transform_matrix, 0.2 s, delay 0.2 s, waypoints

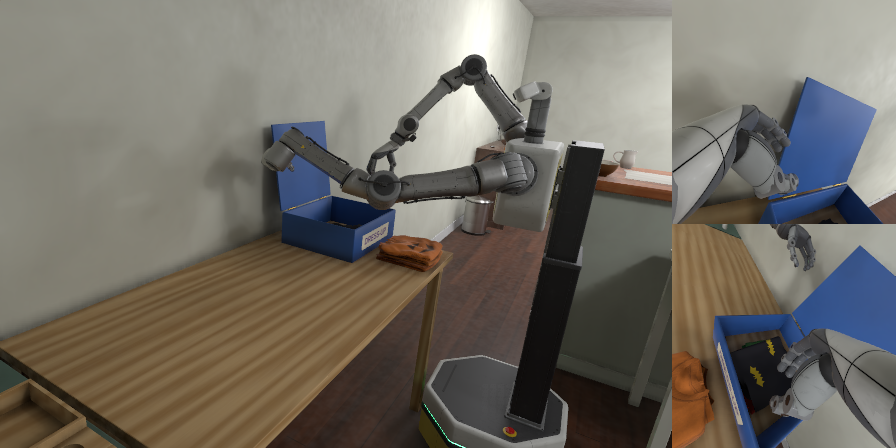R 585 26 1064, -9 -5 -99, 81 58 -10, 38, tips 14 24 134, 24 78 135, 6 78 135, -11 78 131. L 844 341 1114, 2 -87 -49, -98 8 -19, 44, tips 14 -21 134, 25 -81 136, 6 -81 135, -11 -81 131. Base. Camera -85 1692 1426, 44 -84 -31, -87 -48 7
right matrix: -0.581 0.809 -0.089 0.585 0.814 0.579 -0.053 0.026 0.009 -0.104 -0.995 1.064; gripper: 0.038; thumb: 0.014 0.024 0.134; index: 0.024 0.078 0.135; middle: 0.006 0.078 0.135; ring: -0.011 0.078 0.131
left matrix: -0.200 -0.980 0.023 0.844 -0.486 0.078 -0.871 0.341 0.851 -0.185 -0.491 1.114; gripper: 0.044; thumb: 0.014 -0.021 0.134; index: 0.025 -0.081 0.136; middle: 0.006 -0.081 0.135; ring: -0.011 -0.081 0.131
base: 0.000 0.000 0.000

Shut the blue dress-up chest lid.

right matrix: -0.586 0.806 -0.086 0.585 0.810 0.584 -0.055 0.026 0.006 -0.102 -0.995 1.064; gripper: 0.039; index: 0.024 0.079 0.135; middle: 0.006 0.079 0.135
left matrix: -0.043 -0.988 0.151 0.872 -0.349 -0.126 -0.929 0.340 0.936 -0.093 -0.339 1.121; gripper: 0.043; thumb: 0.014 -0.022 0.134; index: 0.025 -0.080 0.136; middle: 0.006 -0.080 0.136
